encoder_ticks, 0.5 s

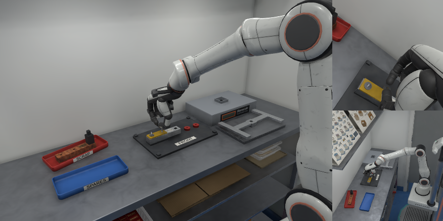R joints -8 8 109 -5 27 -10, 663 107 75, 4 1 -100, 99 16 4, 2, tips 24 50 154, 25 84 156, 9 63 92, -14 59 82, -31 58 74. Torso joints 368. Base. Camera -151 450 531, 83 -38 -40, -43 -90 -3
1961,2136,3294,1995,2360,1934,2,24,50,154,25,84,156,9,63,92,-14,59,82,-31,58,74,368,0,0,2048

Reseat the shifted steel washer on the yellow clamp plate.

1976,2132,3310,2023,2349,1902,0,25,52,153,25,83,155,9,62,96,-14,59,85,-30,57,77,368,0,0,2048
